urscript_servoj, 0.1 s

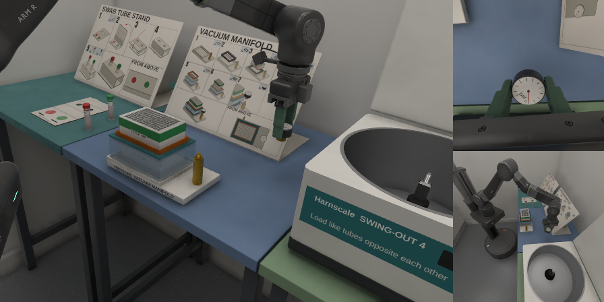R joints -13 59 49 0 71 63, 730 85 948, 0 0 -100, 77 64 0, 43. Torso joints 489. Base. Camera 368 -595 1281, 29 84 -47, 96 -28 9
servoj([-0.2228, 1.0322, 0.8584, -0.0012, 1.2452, 1.0959])
rq_move(156)
set_torso([0.489])
set_base([0.000, 0.000, 0.0000])

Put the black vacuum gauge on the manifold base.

servoj([-0.2277, 0.9215, 1.0378, -0.0004, 1.1773, 0.8388])
rq_move(178)
set_base([0.000, 0.000, -0.0002])
